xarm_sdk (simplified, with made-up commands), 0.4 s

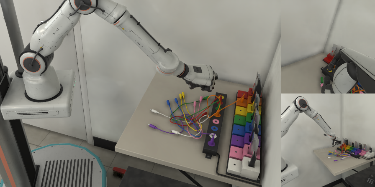R 808 4 89, 29 31 -91, 96 -6 29, 10, tips 24 45 155, 25 89 157, 9 62 105, -14 57 94, -30 56 84. Base. Camera 392 -1119 919, 8 79 -61, 100 -9 2
arm.set_servo_cartesian([808.4, 4.2, 88.6, 162.5, -18.1, 91.8])
arm.set_gripper_position(60)
arm.move_thumb(24.2, 44.6, 154.6)
arm.move_index(24.8, 89.1, 156.7)
arm.move_middle(9.1, 61.7, 105.4)
arm.move_ring(-13.9, 57.2, 94.2)
arm.move_little(-30.2, 56.0, 84.0)
base.move(0.0, 0.0, 0.0)

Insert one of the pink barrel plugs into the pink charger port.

arm.set_servo_cartesian([789.5, 1.7, 97.2, 164.6, -13.4, 105.7])
arm.move_thumb(24.1, 44.1, 154.7)
arm.move_index(24.7, 88.6, 156.6)
arm.move_middle(9.0, 61.9, 105.8)
arm.move_ring(-13.9, 57.5, 93.7)
arm.move_little(-30.2, 55.0, 85.0)
